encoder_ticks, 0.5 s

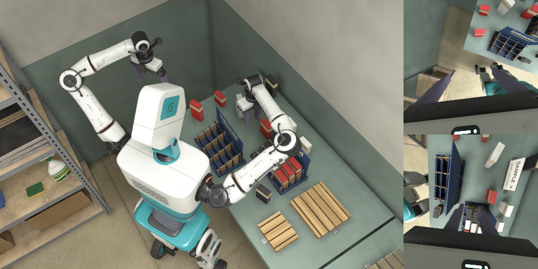R joints 118 30 -107 88 -65 89 -8, 487 -144 248, 0 0 -100, 89 -46 -1, 44. L joints -10 138 40 101 -38 98 -143, 347 270 412, 0 0 -100, 0 -100 0, 128. Torso joints 404. Base. Camera -415 -572 1716, 42 34 -84, 52 -85 -8
3392,2386,831,3051,1303,3059,1959,44,1939,3619,2502,3202,1613,3165,424,128,404,0,0,2048

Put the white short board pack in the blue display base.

3372,2474,803,2916,1257,3099,1718,44,1938,3618,2502,3204,1612,3164,425,128,405,0,0,2048
